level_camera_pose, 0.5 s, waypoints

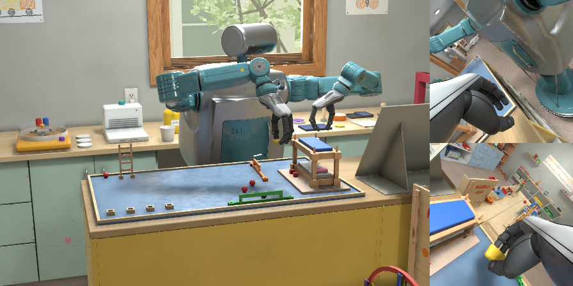R 194 424 1777, -2 100 1, 47 2 -88, 23, tips 15 26 124, 24 65 125, 6 64 125. L 387 470 2145, 0 100 0, 99 0 17, 22, tips 15 -28 124, 23 -65 125, 6 -65 125. Base. Camera 591, 0 24 97, 100 1 0
R548606694498600501547502412023t500500500i500500500m500500500 L597618786500600500599500517022t500500500i500500500m500500500 B500500500

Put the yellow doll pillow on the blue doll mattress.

R577604697499600501525502403009t500513497i499495499m500493497 L597617786500600500599500517022i500501501
